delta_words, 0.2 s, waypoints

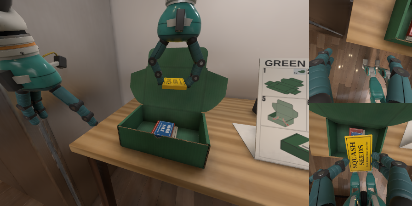R 52 56 285, 0 100 5, 99 0 -15, 52, tips 0 -36 145, 12 33 147, -12 33 146. L -223 142 235, 3 97 23, 99 0 -13, 126, tips 0 75 145, 12 -74 146, -12 -74 146. Base. Head 8 23. Camera 271, 0 39 92, 100 0 0

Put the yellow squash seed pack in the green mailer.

R right 0 close 15t500518496i500483497m500486498 L right 0t500500499i500500500m500500500 B503528477 E499500
